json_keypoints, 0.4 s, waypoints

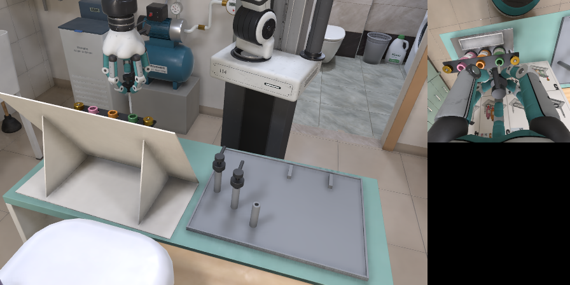R 546 -129 216, 0 0 -100, 75 66 0, 24, tips 0 -20 146, 20 -6 146, 12 16 145, -12 16 145, -19 -6 145. Base. Camera 1134 447 634, -71 -38 -60, -50 86 5
{"arm": {"points": [545.9, -128.5, 336.1, 529.6, -143.2, 216.1, 562.8, -113.8, 216.2], "thumb": [0.0, -19.9, 145.5], "index": [19.8, -6.2, 145.6], "middle": [11.9, 16.4, 145.3], "ring": [-11.8, 16.5, 145.2], "little": [-19.3, -6.2, 145.5]}, "base": [0.0, 0.0, 0.000]}

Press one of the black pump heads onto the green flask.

{"arm": {"points": [545.8, -126.6, 333.7, 535.3, -137.1, 213.7, 556.7, -116.8, 213.7], "thumb": [0.0, -6.8, 138.5], "index": [-0.2, -0.2, 133.6], "middle": [0.8, 0.5, 134.3], "ring": [-0.7, 0.6, 134.2], "little": [-0.3, -0.2, 134.5]}}
